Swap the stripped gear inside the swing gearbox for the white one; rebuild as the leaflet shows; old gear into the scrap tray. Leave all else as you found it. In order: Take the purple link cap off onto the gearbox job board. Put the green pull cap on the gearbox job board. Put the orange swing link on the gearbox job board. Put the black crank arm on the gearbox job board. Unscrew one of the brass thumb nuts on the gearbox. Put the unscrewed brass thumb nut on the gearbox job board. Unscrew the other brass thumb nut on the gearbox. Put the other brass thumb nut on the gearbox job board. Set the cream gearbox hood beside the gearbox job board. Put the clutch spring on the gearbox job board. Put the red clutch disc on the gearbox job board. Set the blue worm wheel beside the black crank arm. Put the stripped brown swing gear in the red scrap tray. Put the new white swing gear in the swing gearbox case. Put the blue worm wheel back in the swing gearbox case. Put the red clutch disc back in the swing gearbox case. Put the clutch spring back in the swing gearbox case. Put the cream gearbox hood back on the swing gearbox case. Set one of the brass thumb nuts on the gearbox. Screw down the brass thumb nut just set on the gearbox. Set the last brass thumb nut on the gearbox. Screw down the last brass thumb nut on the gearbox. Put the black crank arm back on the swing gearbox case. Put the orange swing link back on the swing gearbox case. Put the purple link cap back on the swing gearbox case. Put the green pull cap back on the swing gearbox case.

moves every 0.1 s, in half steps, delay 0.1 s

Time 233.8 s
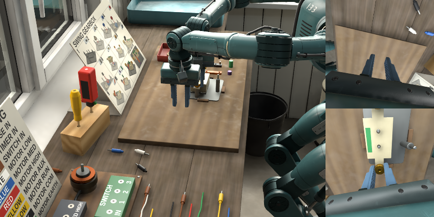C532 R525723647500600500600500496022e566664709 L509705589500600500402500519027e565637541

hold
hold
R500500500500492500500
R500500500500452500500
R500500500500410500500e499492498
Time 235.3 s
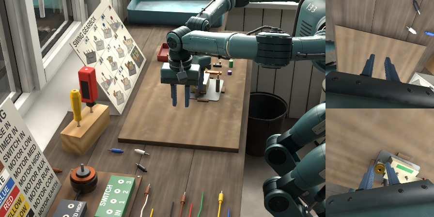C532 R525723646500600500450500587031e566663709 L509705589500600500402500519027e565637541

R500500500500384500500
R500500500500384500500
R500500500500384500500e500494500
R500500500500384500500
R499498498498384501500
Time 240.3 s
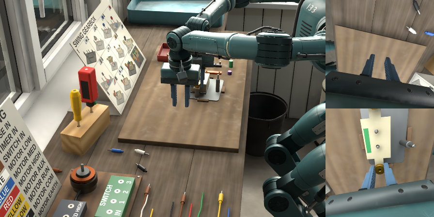C532 R525723647500600500600500492022e566664709 L509705589500600500402500519027e565638541

hold
hold
R500498500
R500486500
R501470502500498500493
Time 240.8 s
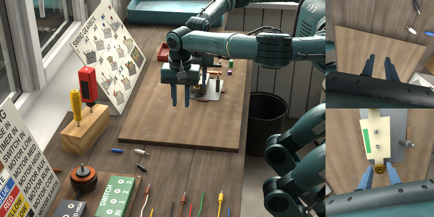C532 R525723647500600500599500490035e566664709 L509705589500600500402500519027e565638541

R505460509500486500500
R508458519500472500500
R515472540500462500500
R522488555500458500500
R526502567500456500500e519494570
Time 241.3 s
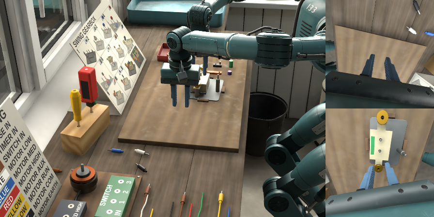C532 R527714651500600500600500507028e567660715 L509705589500600500402500519027e565638541

R529506570500454500500
R529506570500454500500
R529506570500452497500
R529506570500452497500
R530506571502452499500
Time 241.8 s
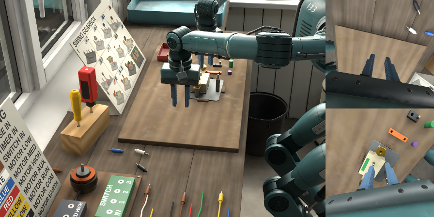C532 R535715671500600500586500552028e573660734 L509705589500600500402500519027e565637541

R528508572500452500500
R527510571500452500500
R527516568500452500500e542502554
R526522567502452499500e543500553
R526526567502452499500
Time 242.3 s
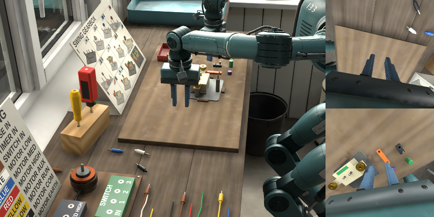C532 R542718687500600500559501581028e583661750 L509705589500600500402500519027e565637541

R526526567502454499500
R524522561500458500500
R521522550500464500500
R513514528500478500500
hold
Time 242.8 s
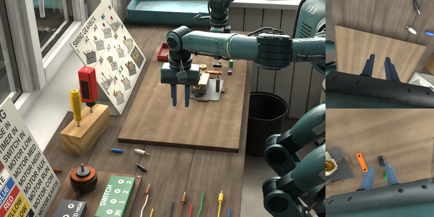C532 R549725705500600500521500598028e595664762 L509705589500600500402500519027e565638541

hold
hold
R498518501
R498538501500502500500
R500546500500504500500
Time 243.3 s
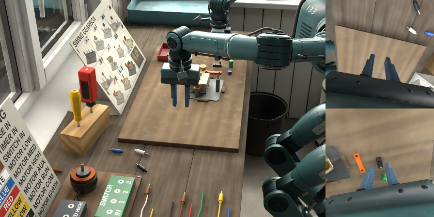C532 R549727705500600500520500598028e596664763 L509705589500600500402500519027e565638541

R499538498500504500500
R500526500
R500516500
hold
hold
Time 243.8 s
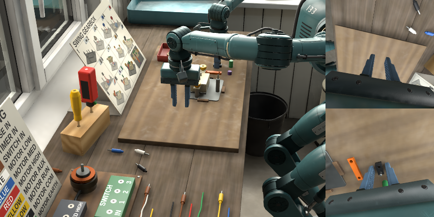C532 R549735705500600500522500598028e596668762 L509705589500600500402500519027e565638541

R500500500500502500472
hold
R500500500500500500500
hold
R500498500
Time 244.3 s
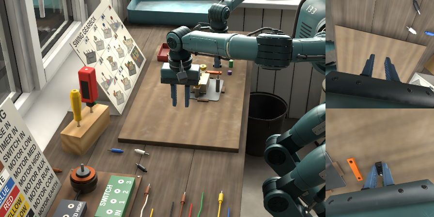C532 R549735705500600500522500598015e596669762 L509705589500600500402500519027e565638541

R500488500
R499474498
R497458490
R491448476
R482450453
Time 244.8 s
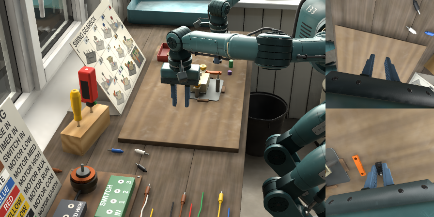C532 R548729704500600500522500598015e596667762 L509705589500600500402500519027e565638541

R474458433e448476455
R467462419
R462462410
R461472402500502500500
R462486400
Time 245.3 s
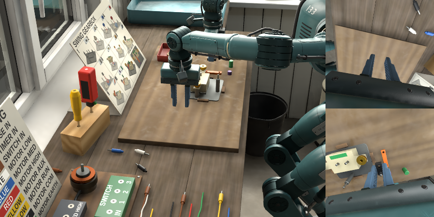C532 R540718684500600500522500597015e582661749 L509705589500600500402500519027e565639541

R461500402
R462510410
R470514429e471500433
R481514451e483498454
R490508475e491502474
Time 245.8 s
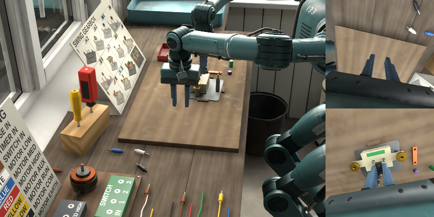C532 R531719661501600500523500597015e570662727 L509705589500600500402500519027e565638541

R494504489
R496500495
hold
R500500500
hold
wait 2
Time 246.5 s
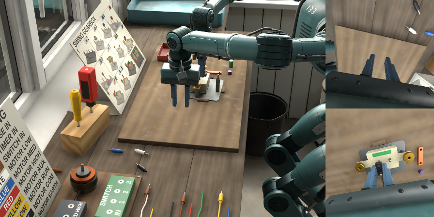C532 R530719659500600500523500597015e569662723 L509705589500600500402500519027e565638541

R500504500
R498508501
R497514500
R499518498
R502518499
R501516502
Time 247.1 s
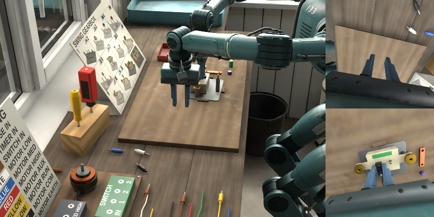C532 R530722659500600500523500597015e569663723 L509705589500600500402500519027e565638541

hold
hold
R500502500
hold
R500502500500500500512
hold
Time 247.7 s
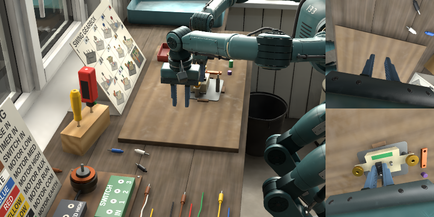C532 R530724659500600500523500597015e569664723 L509705589500600500402500519027e565638541

hold
hold
R500496500
R500474500
R501452502
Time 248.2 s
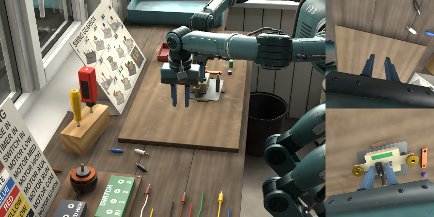C532 R530723659500600500523500597027e569664723 L509705589500600500402500519027e565638541

R505446512
R510456525
R521478550500498500500
R530500574e529498570
R535514587502498499500e541502585
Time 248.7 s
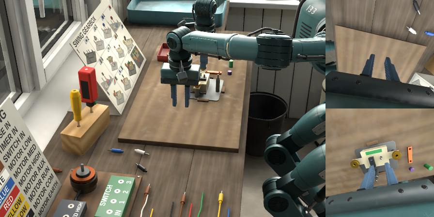C532 R533713666500600500522500597027e571660729 L509705589500600500402500519027e565638541

R537522589502496499500e544508583
R532534580e545516571
R526550567e540524555
R521558550500498500500e532528539
R516556536e524524527
